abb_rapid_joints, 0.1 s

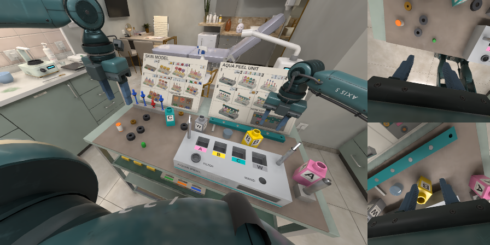R joints 91 28 -87 71 -90 94 -123, 567 -170 133, 0 0 -100, -26 -97 0, 48. L joints -8 121 21 115 122 -87 32, 354 348 263, 0 1 -100, -1 -100 -1, 64. Torso joints 403. Base. Camera 107 29 477, 68 26 -68, 36 -93 0
T_ROB_R: MoveAbsJ [90.7,28.1,-86.9,70.6,-90.5,93.6,-122.5], vmax, fine, tool0;
T_ROB_R: g_MoveTo 47.7;
T_ROB_L: MoveAbsJ [-8.2,120.7,21.0,115.3,121.7,-87.0,31.9], vmax, fine, tool0;
T_ROB_L: g_MoveTo 63.8;
Set_torso [403.4];
Set_base [0.0,0.0,0.0];

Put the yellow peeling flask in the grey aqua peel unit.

T_ROB_R: MoveAbsJ [90.7,28.3,-86.9,70.9,-90.5,93.5,-122.5], vmax, fine, tool0;
